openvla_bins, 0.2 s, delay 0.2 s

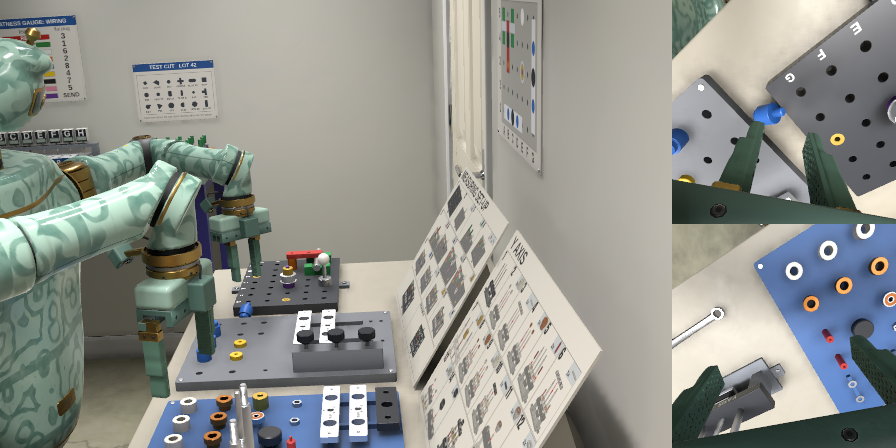R -185 172 1031, 5 96 27, 30 -28 91, 110. L -176 95 1651, 10 97 20, 79 -20 58, 35. Base. Camera 599, -6 -96 -27

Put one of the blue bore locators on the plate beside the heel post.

128 128 128 128 128 128 255 128 129 127 127 157 134 81 128 128 128
